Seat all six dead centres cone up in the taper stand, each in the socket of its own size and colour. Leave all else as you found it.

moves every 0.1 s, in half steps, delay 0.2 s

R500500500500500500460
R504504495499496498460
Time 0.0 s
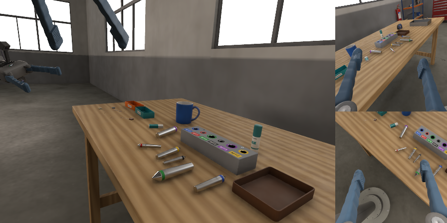C514 R464495354513574566599494487124e494486249 L393522431595513470468537413124e276543395

R514512489499492498460
R531526474499482494500
R552542458501472490460
R568556443505464490460
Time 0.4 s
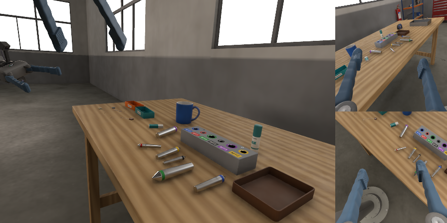C514 R466496353511574566599493491085e493488245 L393522431595513470468537413124e276543395

R578564437509460492460
R581568437515462498476
R581566445523466502500
R580564454531476509500
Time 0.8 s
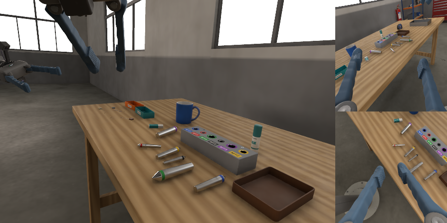C514 R478507343499571570598488514026e481495221 L393521431595513470468537413124e276544395

R578560466536486513500
R575558481541500517500
R576556493546510521500
R579558509550524523500
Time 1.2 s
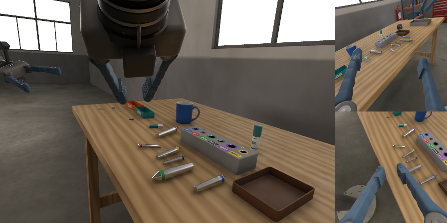C514 R492518336486555582597491522026e470494206 L393522431595513470468537413124e276544395

R585560522552536526500
R583562535549550526500
R579560540545558526500
R570554541537564524500
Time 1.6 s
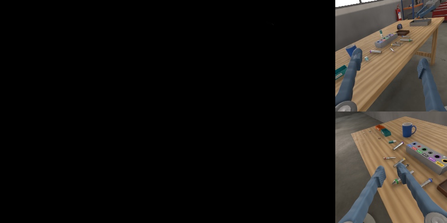C514 R506528339496526596600502503026e465505205 L393522431595513470468537413124e276544395

R563548541530564521500
R557542538523562521500
R548538536517558520500
R545534533508556521500e540502546
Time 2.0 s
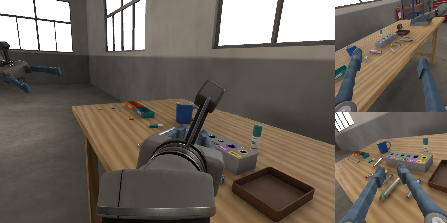C514 R518538345530510595593518469026e461521209 L393522431595513470468537413124e276543395

R541534531499552522500e550498554
R537536529489548524500
R531536528481540526500
R528534525475534528500
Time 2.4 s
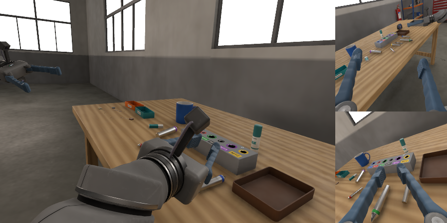C514 R526544351557513581576529442026e469522218 L393522431595513470468537413124e276543395

R524532523469528529500
R522530519464522530500
R519528519461518532500
R517528515457514534500
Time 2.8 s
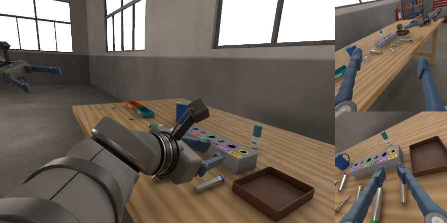C514 R531550355567536566559529424026e477520229 L393522431595513470468537413124e276543395

R514526515455510538500
R512524511452506540500
R509522511450502541500
R505520508448500545500
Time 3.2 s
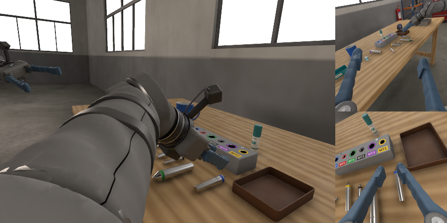C514 R534555357560564548548519414026e485515243 L393522431595513470468537413124e276543395

R504520507445498548500
R500516504442496551500
R497514502441494553500
R493508500445492551500
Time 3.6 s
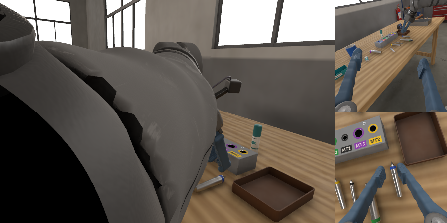C514 R535558358539589524546503411026e492507261 L393522431595513470468537413124e276543395

R492504498450492548500
R493502497460494537500
R493500497472496527500
R495502496483498515500
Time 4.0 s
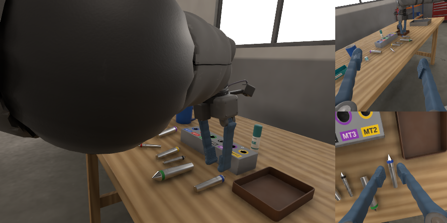C514 R534559358511599496551491415026e493499285 L393522431595513470468537413124e276543395

hold
hold
hold
R502502499
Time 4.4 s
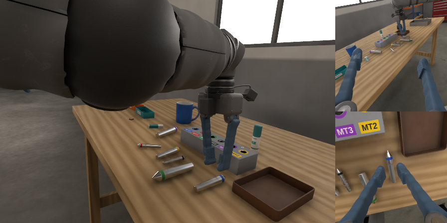C514 R534560358504599489553488416026e492497291 L393522431595513470468537413124e276543395

R502516499
R501532497
R501548497
R501552497
R501546497
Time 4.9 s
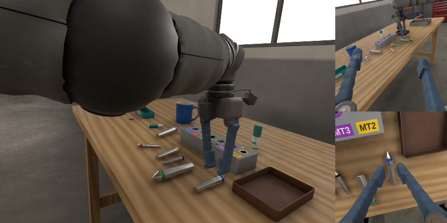C514 R534564357504599489553488416026e492500291 L393522431595513470468537413124e276543395

R501532497
R499518498
R500508500
hold
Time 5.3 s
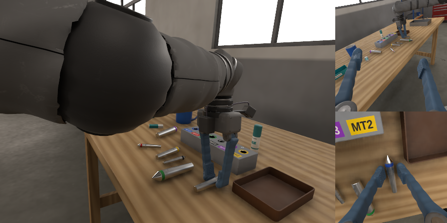C514 R534570357504599489553488416026e491503291 L393522431595513470468537413124e276543395

hold
R500502500500500500474
hold
hold
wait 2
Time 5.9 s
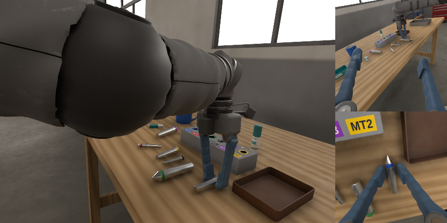C514 R534571357504599489553488416017e491503291 L393522431595513470468537413124e276543395

hold
R500494500
R500486500
R501468506501500497500
R501450516505500492500
R498432539512498478500
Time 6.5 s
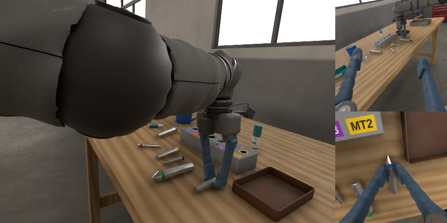C514 R534569357505599489553488416017e491502291 L393522431595513470468537413124e276543395

R495422560521498466500
R492422585531498452500
R492430600538498443500
R490442608542496438500
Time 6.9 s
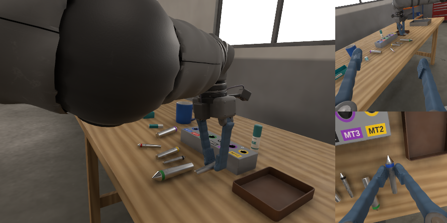C514 R534558364519598497552487415017e493499287 L393522431595513470468537413124e276543395

R489450611543494437500
R489456613544494439500
R489460613544494439500
R487466612546494438500
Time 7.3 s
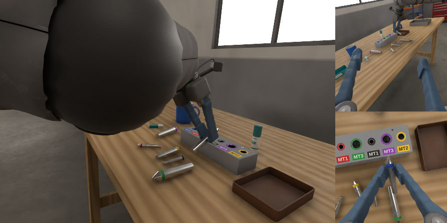C514 R532548383552583520549490414017e492503287 L393522431595513470468537413124e276543395

R485472611545494436500
R485478611545492436500
R486484610546492438500
R492492604542492443500e459542566
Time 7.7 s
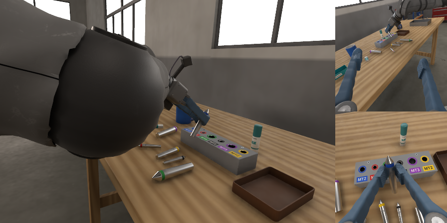C514 R530542402576551539549495413017e488511294 L393522431595513470468537413124e276543395

R496500592537492451500
R504506571525494465500
R508510547515494479500
R510510524507498489500
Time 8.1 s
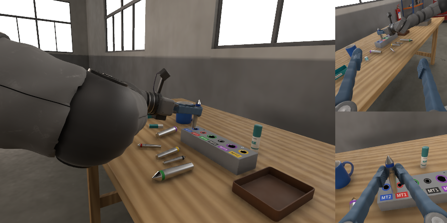C514 R529540420585513551551500414017e480518306 L393522431595513470468537413124e276543395

R509508511
R507506503
hold
hold
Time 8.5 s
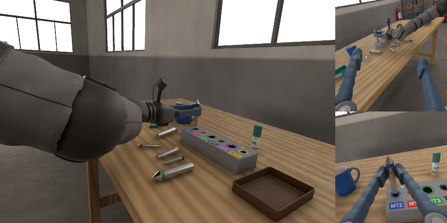C514 R531542424585505552552500415017e478519309 L393522431595513470468537413124e276543395

hold
R501504502497500499500
R501510502
R499516503
R500518500
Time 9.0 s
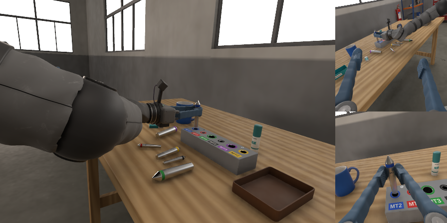C514 R531543424585505552552499415017e478519310 L393522431595513470468537413124e276543395

R500514500
hold
hold
hold
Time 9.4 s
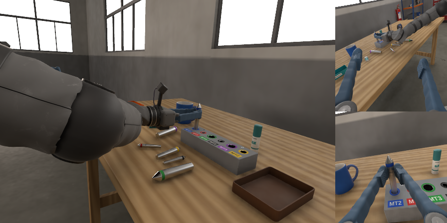C514 R531545424585505552552499415000e477520310 L393522431595513470468537413124e276543395

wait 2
R496496498500500500528
R491492494
R482486486498500504500
R476484477495500510500
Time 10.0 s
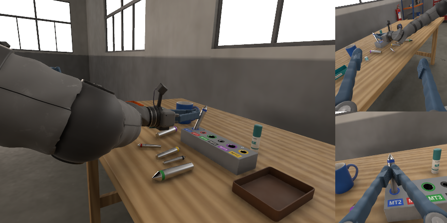C514 R531545424585505552552499415000e477520309 L393522431595513470468537413124e276543395

R472488463484500524500
R471498450475500539500
R472512440466500555500
R473526434459500563500e532462461
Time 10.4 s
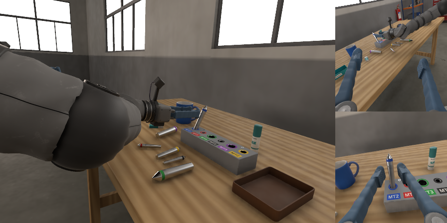C514 R526543418584519551552499415028e481518303 L393522431595513470468537413124e276543395

R477536434455500571500e529454475
R479540433453500572500
R477542434452500575500
R479542433452500575500
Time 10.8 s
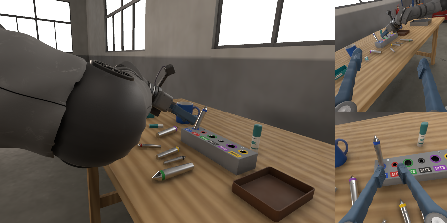C514 R522548407568561541553499415028e486512297 L393521431595513470468537413124e276543395

R479540433454500576500
R479538433455500575500
R477534437458500572500
R477530441460500565500
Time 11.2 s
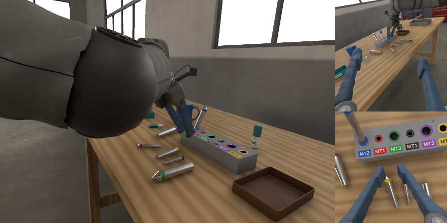C514 R519556395534592520554499416028e488505300 L393522431595513470468537413124e276543395

R483520454468500551500
R488514470477500535500
R493506485488500519500
hold
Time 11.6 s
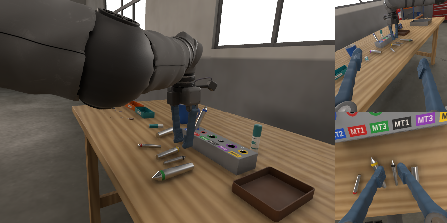C514 R515560387501600501554500416028e485500308 L393522431595513471468537413124e276543395

hold
hold
R500516500
R499532498
R499550498
